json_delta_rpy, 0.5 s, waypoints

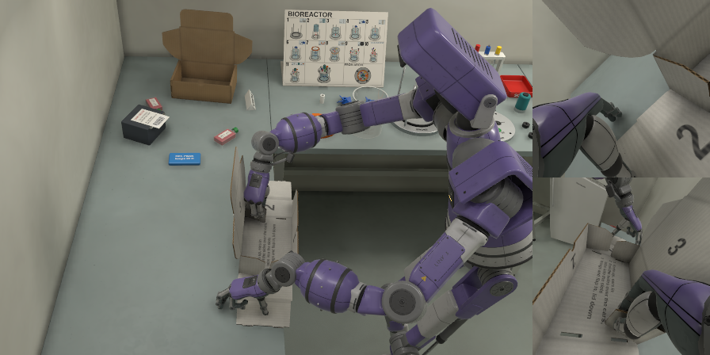R 545 -143 844, -11 0 -99, 40 92 -4, 0, tips 13 39 124, 19 51 125, 7 50 124, -10 44 55. L 601 184 814, 6 6 -100, -98 20 -4, 96, tips 14 15 122, 24 -106 124, 6 -106 125, -10 -40 66. Base. Camera 624 1122 2137, -5 -74 -67, -100 3 4

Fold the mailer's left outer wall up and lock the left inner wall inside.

{"right": {"position": {"x": 0.1, "y": -1.1, "z": -7.4}, "rotation": {"roll": 0.1, "pitch": 1.9, "yaw": -0.2}, "thumb": {"thumb_x": 6.6, "thumb_y": 31.5, "thumb_z": -16.1}, "index": {"index_x": 0.8, "index_y": -14.6, "index_z": -6.9}, "middle": {"middle_x": -2.7, "middle_y": -13.6, "middle_z": -7.1}, "ring": {"ring_x": 0.0, "ring_y": -0.1, "ring_z": 0.2}}, "left": {"position": {"x": -18.7, "y": 3.8, "z": -10.3}, "rotation": {"roll": 0.0, "pitch": -0.1, "yaw": 2.2}, "thumb": {"thumb_x": 1.6, "thumb_y": -3.8, "thumb_z": 1.9}, "index": {"index_x": -0.1, "index_y": -0.2, "index_z": 0.4}, "middle": {"middle_x": 0.0, "middle_y": -0.1, "middle_z": 0.0}, "ring": {"ring_x": -0.7, "ring_y": 0.0, "ring_z": -0.4}}, "base": {"forward": 0.1, "left": 0.0, "turn_left": 0.0}}
